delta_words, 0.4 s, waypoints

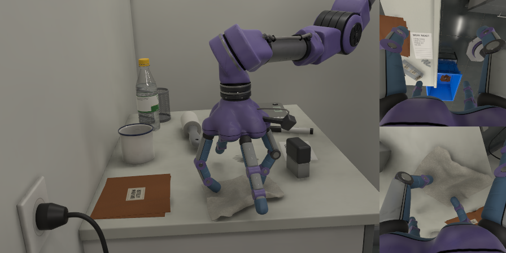R 77 389 787, 0 100 1, -98 0 -19, 72, tips 0 -46 179, 146 0 157, 0 46 179, -144 0 159. L 543 221 404, 0 100 0, -77 0 64, 195, tips 0 110 179, 110 0 179, 0 -110 179, -110 0 179. Camera 408, -2 32 95, 100 6 0

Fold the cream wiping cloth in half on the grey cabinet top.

R right 20 down 1 near 20 cw 14 open 1t500500500i500500501m500501500r498500498 L right 0
